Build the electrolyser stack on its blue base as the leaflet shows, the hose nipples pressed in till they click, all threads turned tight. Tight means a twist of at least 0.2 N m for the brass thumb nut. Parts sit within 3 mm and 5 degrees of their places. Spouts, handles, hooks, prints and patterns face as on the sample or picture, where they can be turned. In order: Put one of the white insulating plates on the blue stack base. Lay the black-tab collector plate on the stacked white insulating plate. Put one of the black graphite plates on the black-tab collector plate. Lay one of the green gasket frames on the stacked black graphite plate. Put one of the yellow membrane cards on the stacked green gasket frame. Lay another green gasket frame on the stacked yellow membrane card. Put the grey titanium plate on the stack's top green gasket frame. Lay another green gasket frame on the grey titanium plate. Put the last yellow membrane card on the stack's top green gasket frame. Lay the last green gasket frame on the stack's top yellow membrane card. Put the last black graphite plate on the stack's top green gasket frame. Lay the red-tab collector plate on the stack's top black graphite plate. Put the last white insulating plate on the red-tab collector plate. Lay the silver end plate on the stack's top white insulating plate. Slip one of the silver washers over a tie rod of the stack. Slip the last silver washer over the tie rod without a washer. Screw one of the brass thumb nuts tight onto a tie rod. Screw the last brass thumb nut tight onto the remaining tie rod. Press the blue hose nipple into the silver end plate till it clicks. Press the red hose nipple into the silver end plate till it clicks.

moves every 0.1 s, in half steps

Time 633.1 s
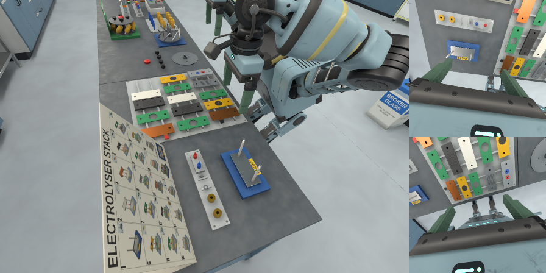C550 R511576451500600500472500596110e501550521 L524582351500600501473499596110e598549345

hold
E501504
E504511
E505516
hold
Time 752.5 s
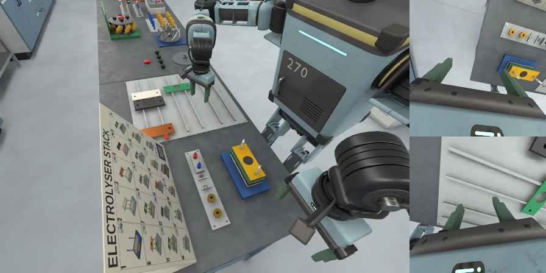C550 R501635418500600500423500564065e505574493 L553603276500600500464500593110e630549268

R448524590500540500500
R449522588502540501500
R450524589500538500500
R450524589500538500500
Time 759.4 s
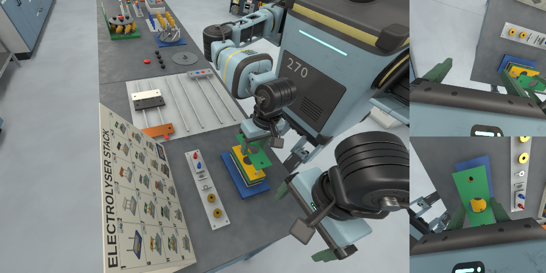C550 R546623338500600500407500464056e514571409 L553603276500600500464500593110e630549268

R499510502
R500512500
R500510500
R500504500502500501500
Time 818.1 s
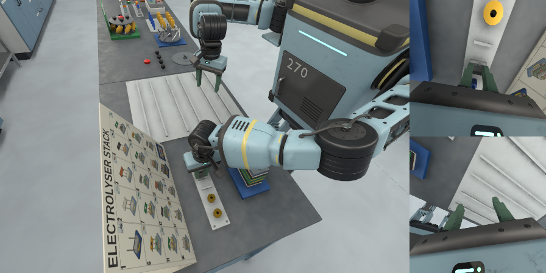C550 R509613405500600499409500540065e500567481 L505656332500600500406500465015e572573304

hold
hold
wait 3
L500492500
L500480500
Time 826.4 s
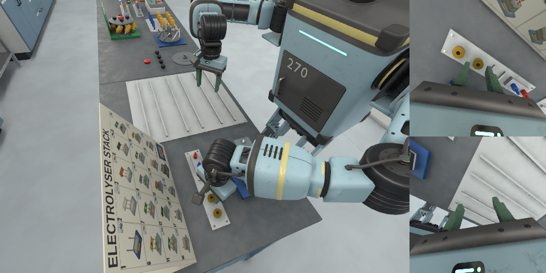C550 R509613405500600499409500540065e500566481 L514650310500600500436500577036e586572288

L498524499500516500500
L498522499500508500500
L498518499
L500510500
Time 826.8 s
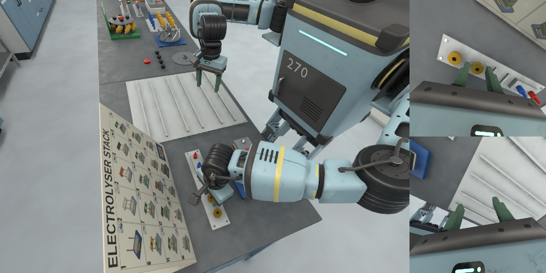C550 R509613405500600499409500540065e500567481 L514654309500600500443500582036e585574289

L502504501500500500486
hold
hold
hold
L500498500
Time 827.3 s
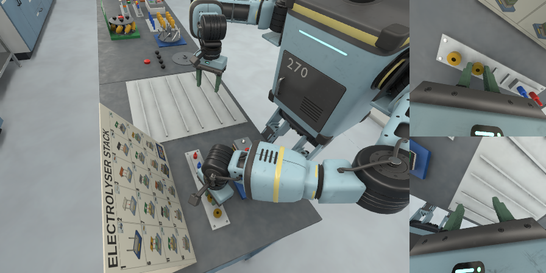C550 R509613405500600499409500540065e500566481 L514655310500600500443500582025e585575289

L500486500
L500468500500498500500
L500440500500490500500
L500420500500480500500e507454488
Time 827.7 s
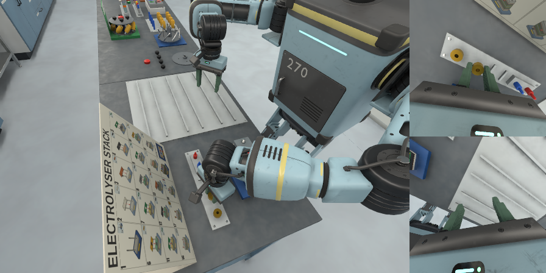C550 R509613405500600499409500540065e500567481 L514648310500600500440500580025e586571288

L503410502500462500500e507448488
L510412503501446498500e511452488
L523414509501438498500e521454484
L536420514500436500500e528454479
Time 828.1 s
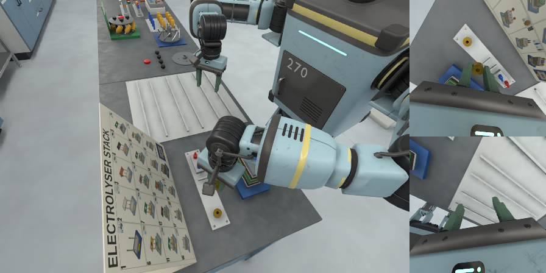C550 R509613405500600499409500540065e500566481 L516629311500600500416500554025e589561285

L552434521500436500500e536460474
L563446527501438498500e540466475
L572456531501438498500e542470476
L576464533500438500500e544474477
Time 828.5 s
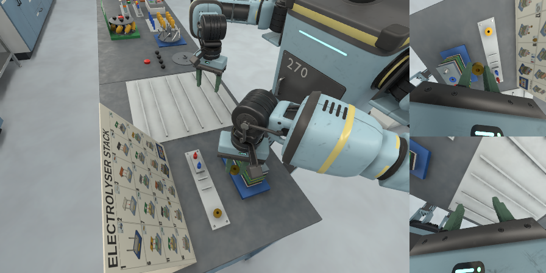C550 R509613405500600499409500540065e500566481 L529616316500600500401500511025e597553279

L576480533500440500500e540484479
L570486531500446500500e539486481
L558494524501462498500e529490487
L545500519501478498500
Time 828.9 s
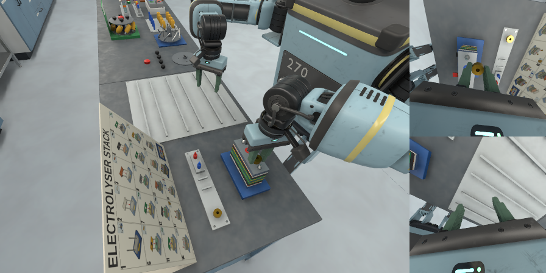C550 R510613405500600499409500540065e500567481 L544613322499600500404499474025e605549275

L533504515501490498500
L523504511
L515506506
L507508504
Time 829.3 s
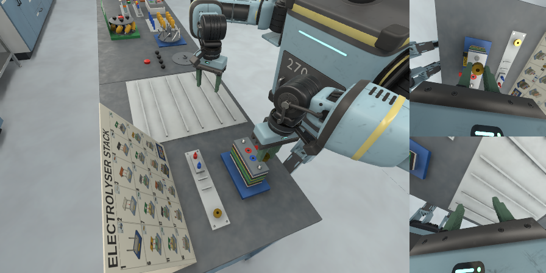C550 R509613405500600499409500540065e500567481 L550614325500600500405500469025e608550274

L502506501
hold
L500500500
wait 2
L500502500
